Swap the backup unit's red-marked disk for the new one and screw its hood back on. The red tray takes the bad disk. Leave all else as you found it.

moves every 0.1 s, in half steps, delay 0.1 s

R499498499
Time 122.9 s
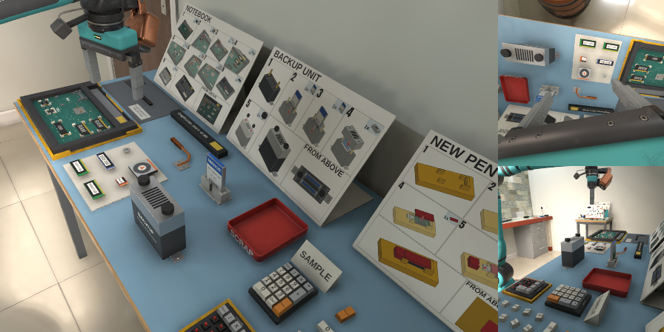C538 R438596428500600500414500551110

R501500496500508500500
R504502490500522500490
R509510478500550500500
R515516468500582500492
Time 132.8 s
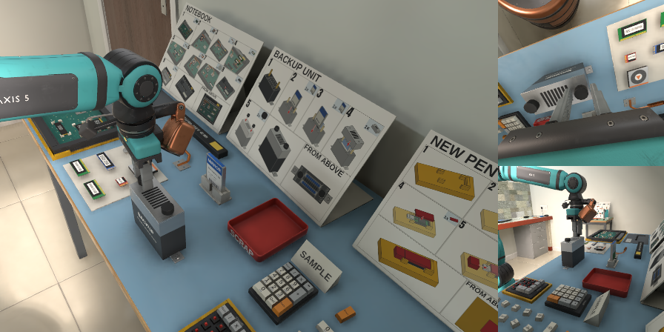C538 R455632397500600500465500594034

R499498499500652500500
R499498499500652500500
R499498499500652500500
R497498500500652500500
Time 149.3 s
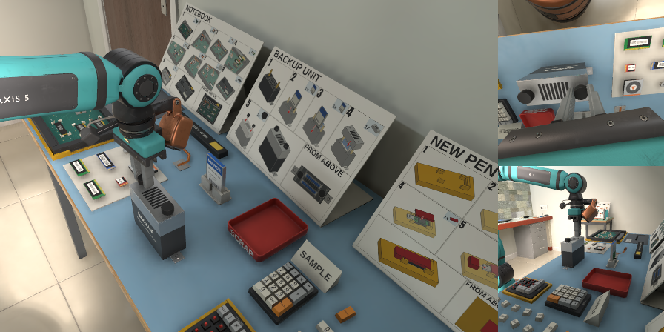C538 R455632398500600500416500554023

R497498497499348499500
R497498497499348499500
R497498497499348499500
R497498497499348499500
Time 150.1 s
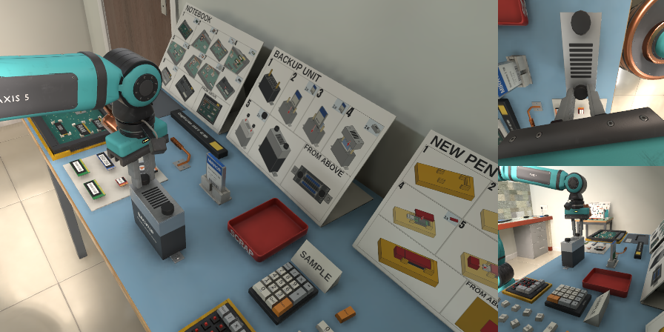C538 R455632398500600500455500411023

R499498499500348500500
R499498499500356500500
R499498499500394500500
hold
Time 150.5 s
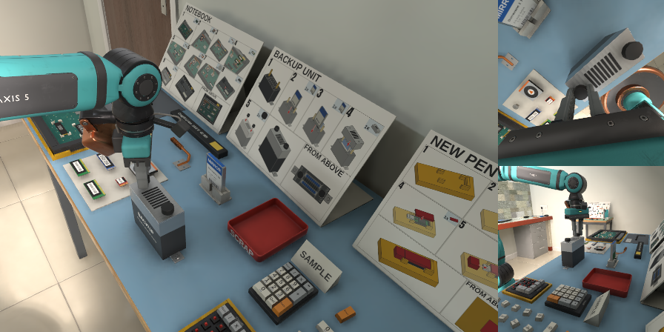C538 R455632397500600500524500403023

R499498499500476500500
hold
hold
hold
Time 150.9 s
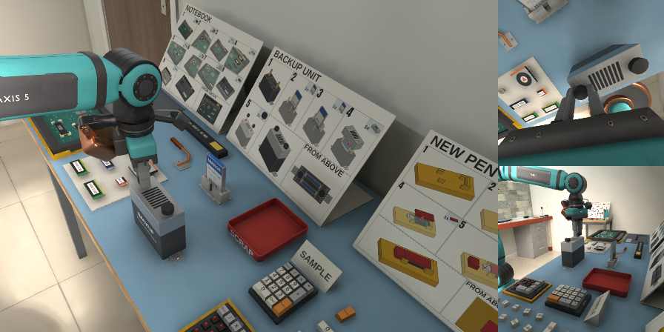C538 R455632397500600500540500409023

R499498499500546500511
R499498499500592500500
R499498499500632500500
R499498499501646499500
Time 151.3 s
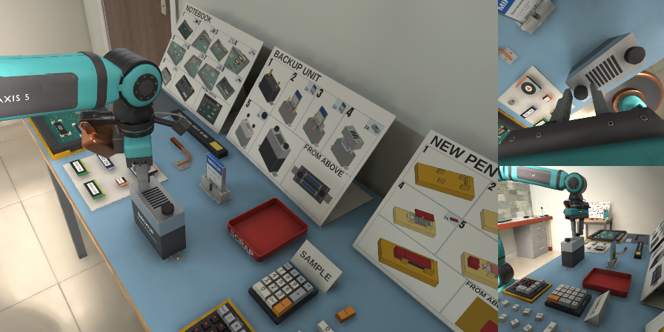C538 R455632397500600499504499400034

R499498499501650499500
R499498499501652499500
R499498499500652500500
R499498499500652500500
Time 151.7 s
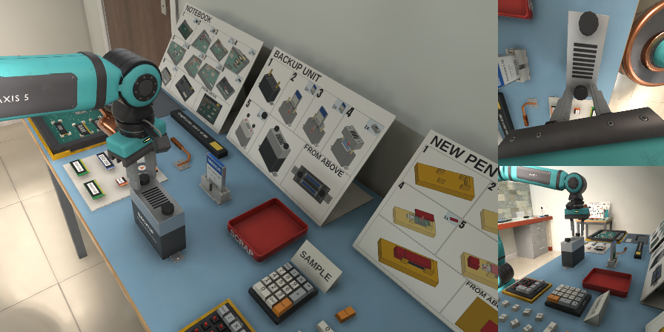C538 R455632397500600500437500423034

R499498499500652500500
R499498499501652499500
R499498499501652499500
R499498499501652499500
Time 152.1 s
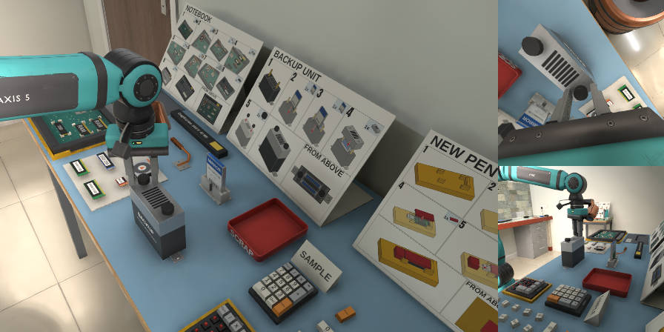C538 R455632397500600500400500506034

R499496499500652500500
R499496499500652500500
R499498499500652500500
R499498499500652500500
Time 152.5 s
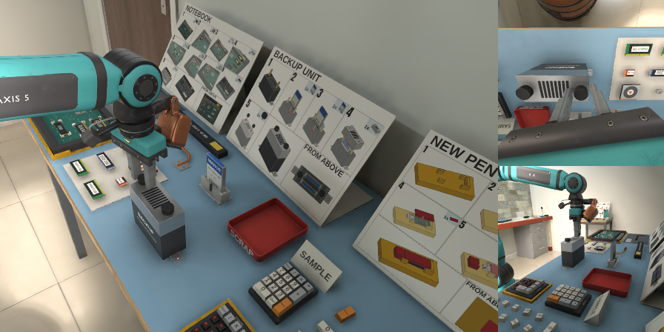C538 R455632397500600500438500578034

R499498499500652500500
R499498499500652500500
R499498499499652499500
R499498499499652499500
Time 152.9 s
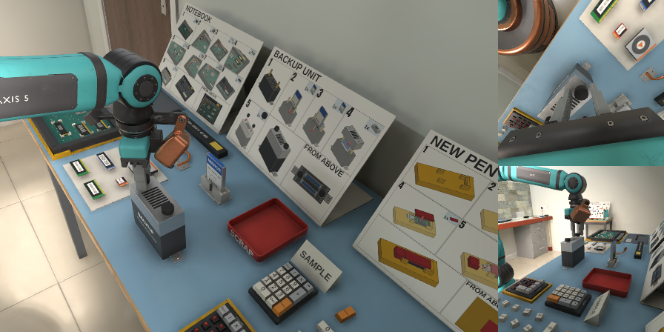C538 R455632397500600500516500599034

R499498499500652500500
R499498499500652500500
R499498499500652500500
R499498499500652500500
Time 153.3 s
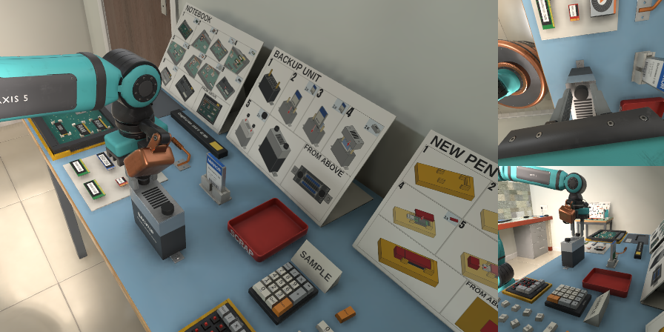C538 R455632397500600500578500562034

R500498500500652500500
R499496499500644500500
R499496499500604500500
R499498499500560500500
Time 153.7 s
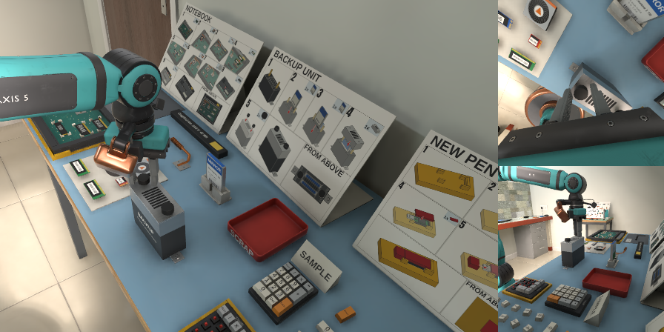C538 R455632397500600500599500486034

hold
R499498499500506500466
hold
hold
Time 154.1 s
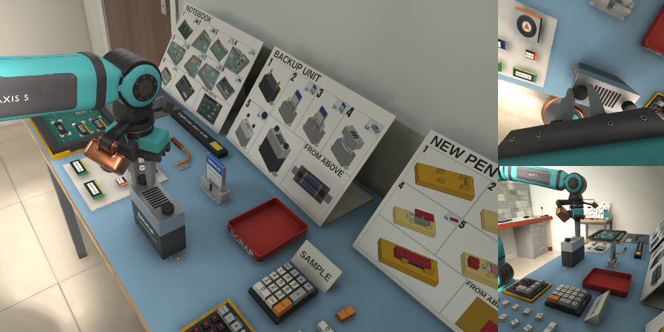C538 R455632397500600500595500469023

hold
R499498499500492500500
R499498499500454500500
R499498499500408500500
R499498499500372500500
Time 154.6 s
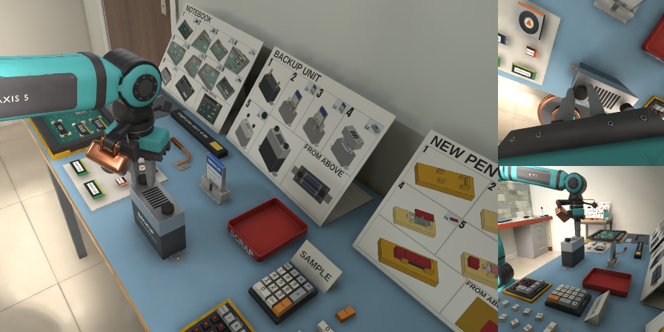C538 R455632397500600500598500481023

R499498499500356500500
R499498499500352500500
R499498499500350500500
R497498500500348500500
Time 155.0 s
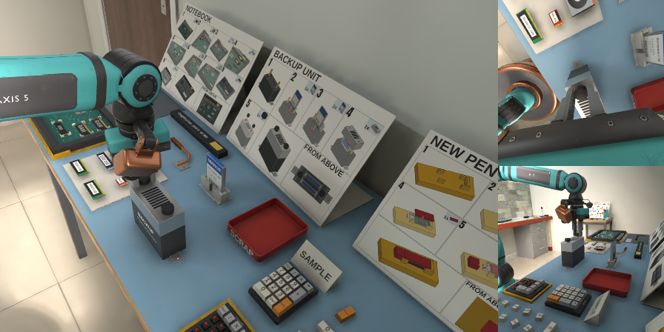C538 R455632397500600500584500555023

R497498500500348500500
R497498500500348500500
R499498499500348500500
R497498497500348500500
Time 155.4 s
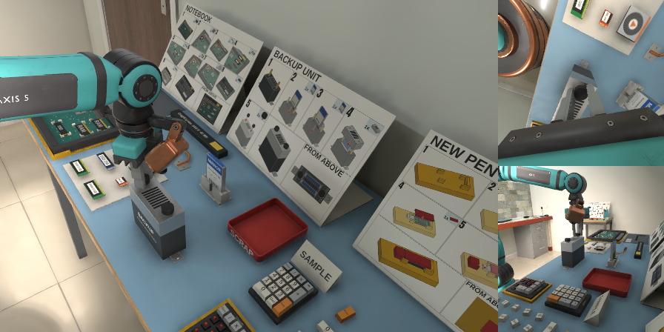C538 R455632397500600500505500600023

R497498497500348500500
R497498497500348500500
R497498497500348500500
R497498497500348500500
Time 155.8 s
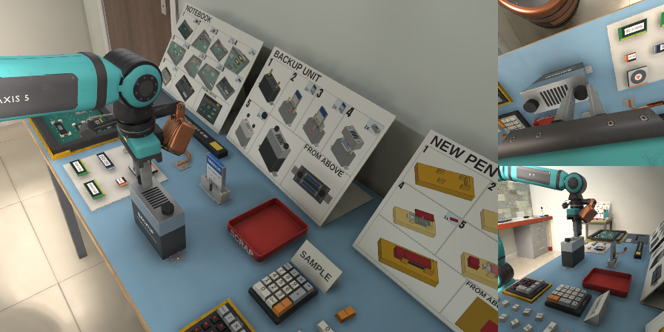C538 R455632398500600500437500578023

R497498497499348499500
R497498497499348499500
R497498497499348499500
R497498497500348500500
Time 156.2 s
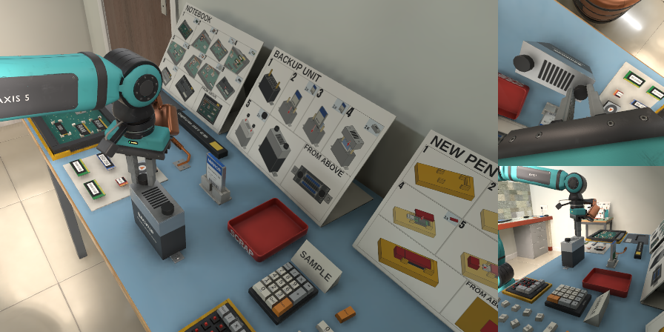C538 R455632398500600500400500505023

R499498499500348500500
R499498499500348500500
R499498499500348500500
R499498499500348500500
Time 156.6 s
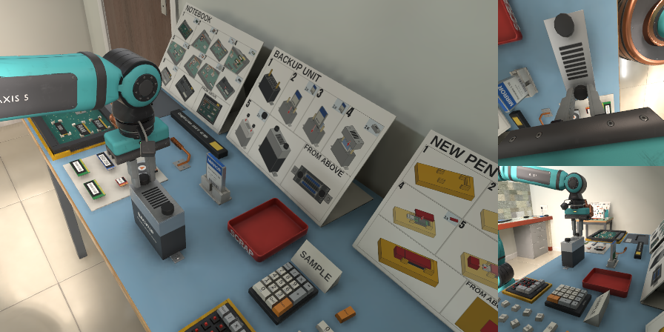C538 R455632397500600500437500422023

R499498499500348500500
R499498499500348500500
R499498499500356500500
R499496499500394500500
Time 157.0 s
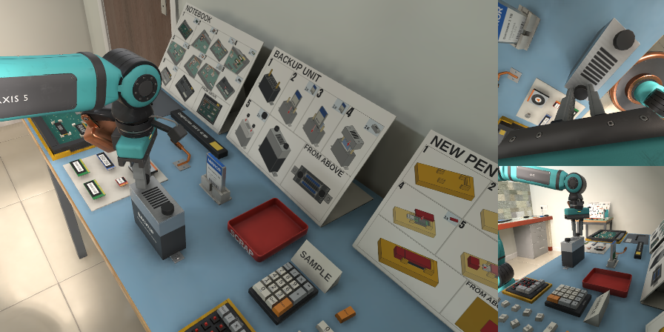C538 R455632397500600500515500401023

R499492499
R499492499499476499500
hold
hold
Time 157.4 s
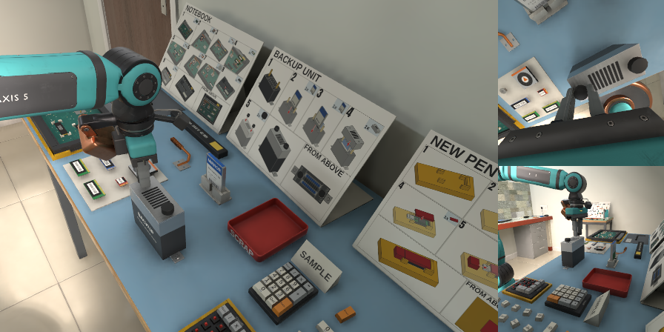C538 R455632397500600500540500408023

hold
R499498499500500500513
hold
hold
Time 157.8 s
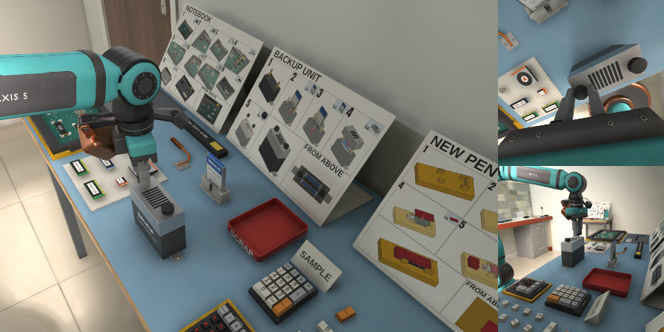C538 R455632397500600500541500409036

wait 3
R499494499500526500500
R499488499500556500500
R499482499500592500500
R499478499500618500503
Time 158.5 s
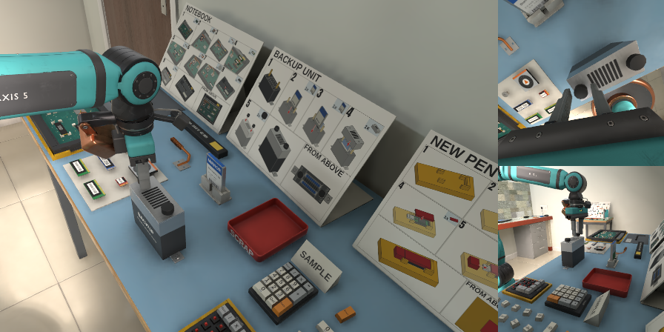C538 R455631397500600500530500405036

R499476499500634500500
R500476497501642499500
R503476494501644499500
R507480490501644499500
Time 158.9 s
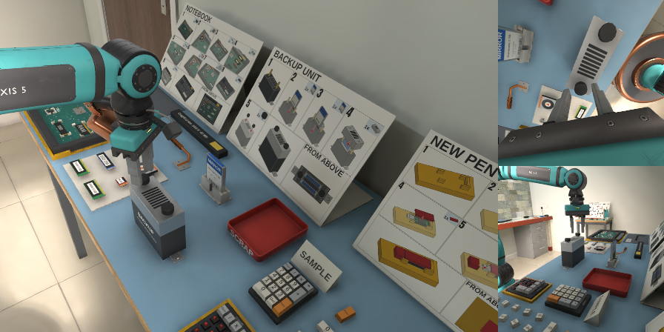C538 R455628397500600499464499407039

R510484482500644500500
R517490475500644500500
R523494469500644500500
R525496466501644499500
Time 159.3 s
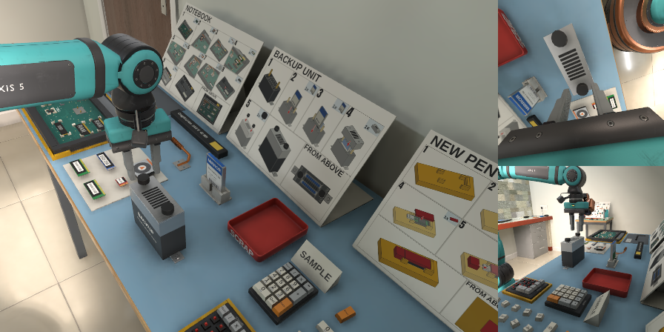C538 R457625395500600500405500470039

R525498463501642499500
R526498462500642500500
R526498462500642500500
R526496462499644499500
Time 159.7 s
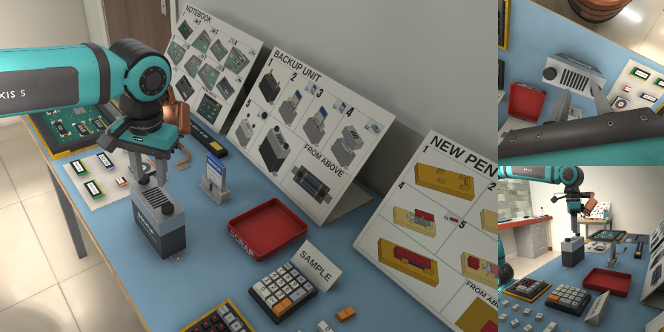C538 R461625389499600500411499547039

R525496463499644499500
R525496463499644499500
R525498463499644499500
R527500465499644499500
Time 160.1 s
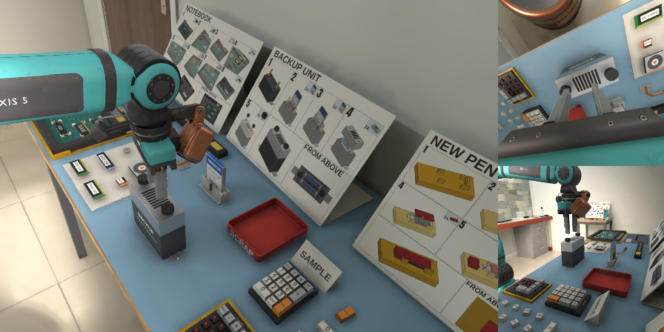C538 R466625384500600500471500596039

R523502469500644500500
R519504474500644500500
R512510481500644500500
R506514487499644499500
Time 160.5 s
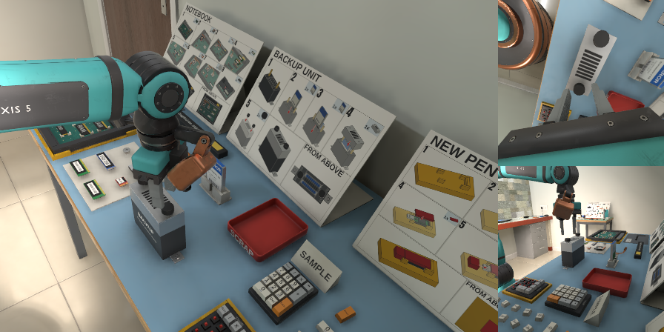C538 R469626379500600500539500592039

R503518494499642499500
R500518497500642500500
R499520499500642500500
R499520499500642500500
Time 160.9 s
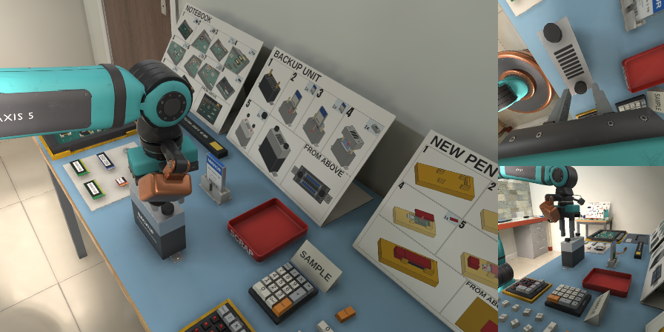C538 R470629378500600500596500528039

R497518500500628500500
R497514500500606500500
R497508500500570500500
hold
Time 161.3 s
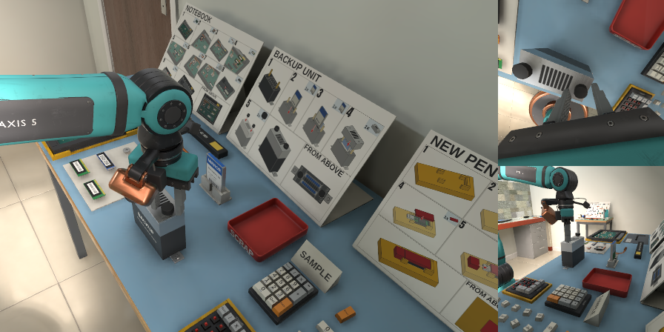C538 R470632378500600500592500461039

R499500499
hold
hold
hold
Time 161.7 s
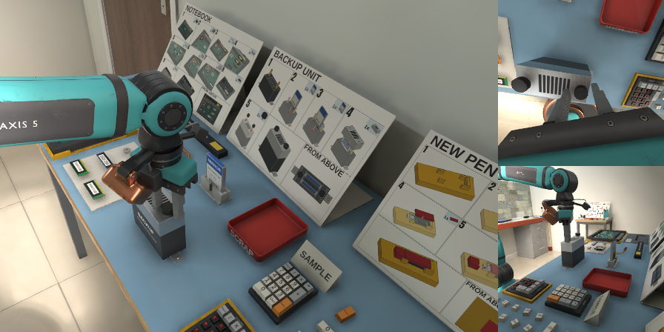C538 R470632378500600500587500451039

R499498499500500500461
hold
hold
hold
hold
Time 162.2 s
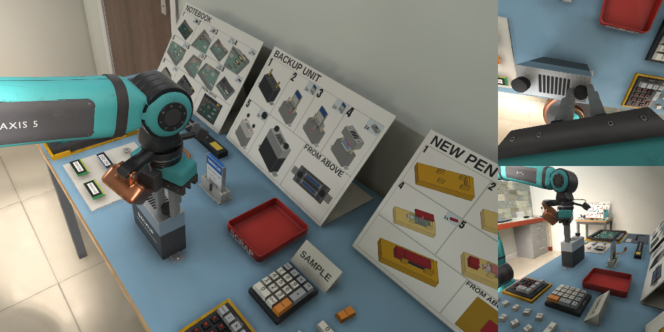C538 R470632378500600500587500451023

hold
R499498499500454500500
R499498499500406500500
R499498499500368500500
R499498499500354500500
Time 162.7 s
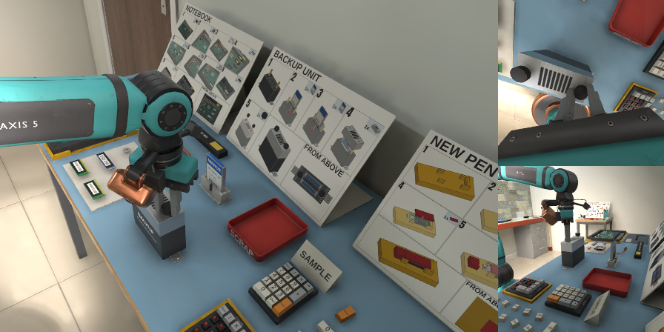C538 R470632378500600500599500487023

R499498499500350500500
R499498499500348500500
R499498499500348500500
R499498499500348500500
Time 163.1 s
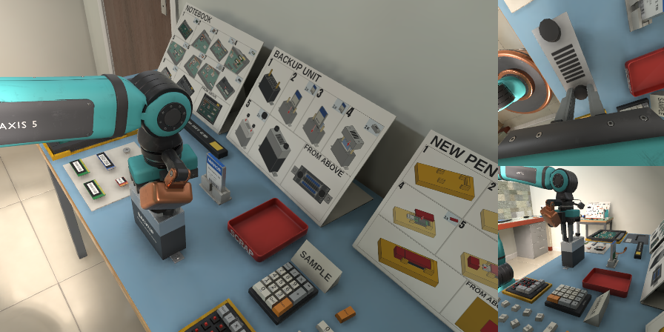C538 R470632378500600500583500556023

R499498499500348500500
R499498499500348500500
R499498499500348500500
R500498500500348500500
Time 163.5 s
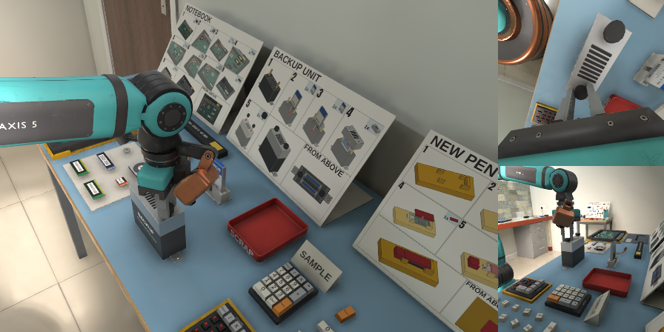C538 R470632378500600500503500600023

R500498500500348500500
R500498500500348500500
R500498500500348500500
R500498500500348500500
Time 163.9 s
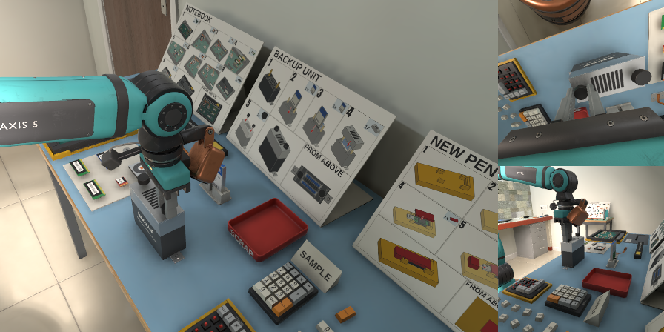C538 R470632378500600500436500577023

R500498500500348500500
R500498500500348500500
R500498500500348500500
R500498500500348500500
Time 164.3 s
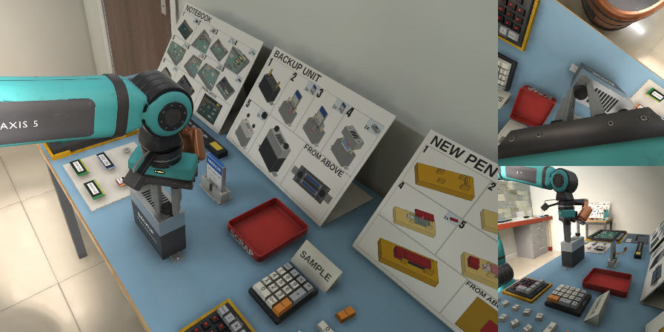C538 R470632378500600499400500493023

R500498500501348501500
R497498500501348501500
R497498500501348501500
R497498500500348500500
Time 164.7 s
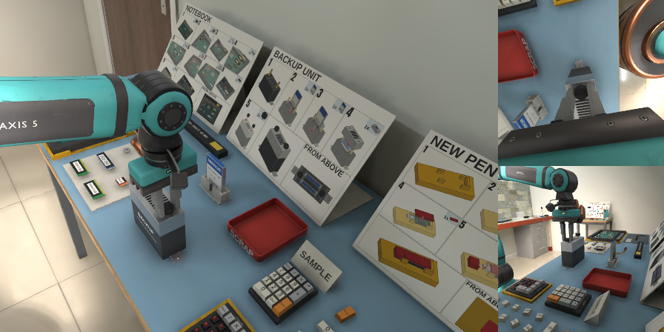C538 R470632378500600500430500428023

R497498500500348500500
R499498499500354500500
R499498499500394500500
R499498499500438500500
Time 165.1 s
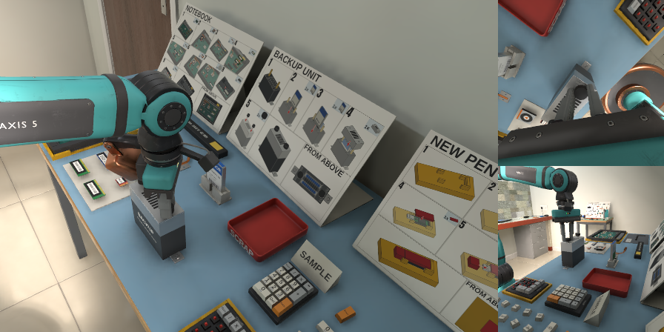C538 R470632378500600500512500401023

hold
hold
hold
hold
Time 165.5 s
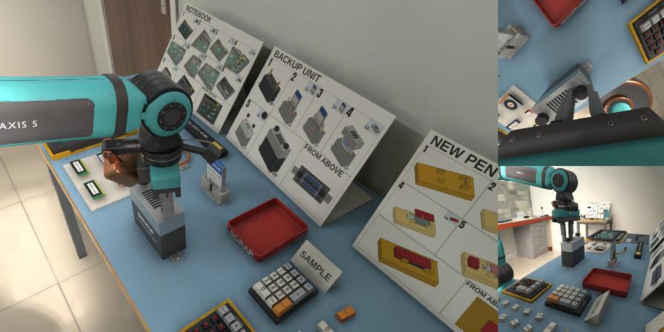C538 R470632378500600500523500403023

R499498499500548500511
R499498499500594500500
R499498499500632500500
R497498500500646500500
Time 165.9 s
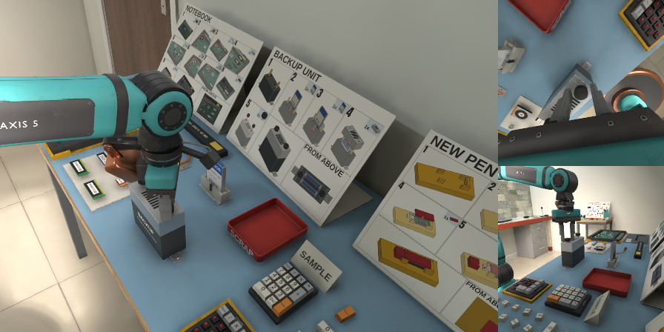C538 R471632378500600499495499400034

R497498500501650499500
R497498500501652499500
R499498499501652499500
R499498499501652499500
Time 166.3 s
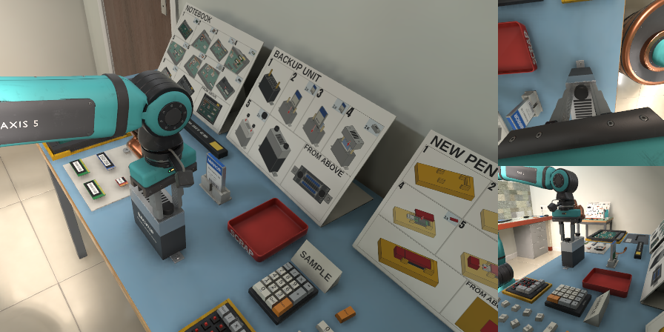C538 R470632378500600500417500444034

R499498499500652500500
R499498499500652500500
R499498499500652500500
R499498499501652499500
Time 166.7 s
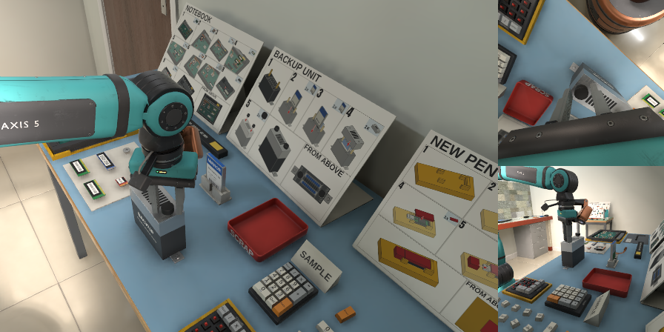C538 R471632378500600500401500514034

R497496500501652499500
R497496500501652499500
R497498500500652500500
R499498499500652500500
